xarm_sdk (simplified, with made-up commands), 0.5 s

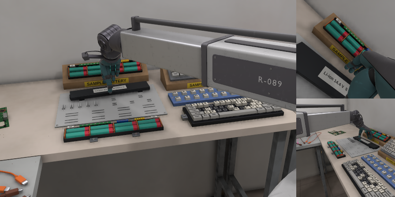R 901 154 27, -1 0 -100, 97 -23 -1, 76, tips 15 2 122, 21 93 122, 4 93 123, -13 94 120, -28 93 103. Base. Camera -117 513 494, 80 -41 -44, -47 -88 -4
arm.set_servo_cartesian([901.5, 154.0, 26.6, -179.5, 0.4, 76.6])
arm.set_gripper_position(691)
arm.move_thumb(15.0, 2.2, 122.1)
arm.move_index(20.9, 92.8, 122.1)
arm.move_middle(4.2, 93.0, 122.8)
arm.move_ring(-12.7, 93.8, 119.6)
arm.move_little(-28.3, 93.3, 102.7)
base.move(0.0, 0.0, 0.0)

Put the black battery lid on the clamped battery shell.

arm.set_servo_cartesian([901.4, 153.8, 10.4, -179.4, 0.4, 76.8])
arm.set_gripper_position(690)
arm.move_thumb(15.0, 2.1, 121.2)
arm.move_index(21.4, 92.1, 122.6)
arm.move_middle(4.2, 92.9, 122.8)
arm.move_ring(-12.7, 93.6, 119.6)
arm.move_little(-28.1, 93.9, 102.9)
base.move(-0.1, -0.1, 0.0)
